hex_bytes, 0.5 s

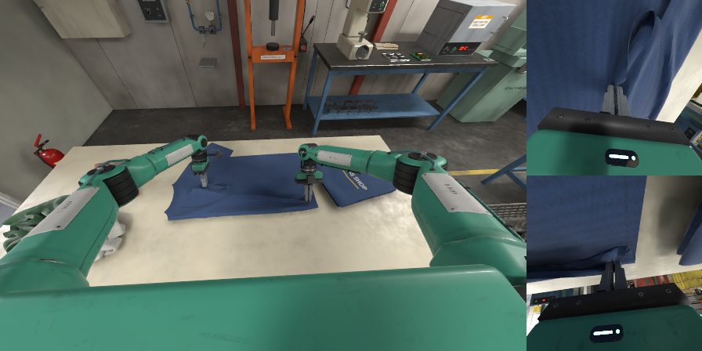R 203 689 412, 4 77 -64, 100 0 5, 4. L -287 705 503, 3 90 -43, 5 -43 -90, 4. Base. Head -3 52. Camera 1525, 0 79 62, 100 0 0

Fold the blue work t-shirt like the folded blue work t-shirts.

7FE7FF7F7800800800AE08028127F1800800800AE7800800800800800
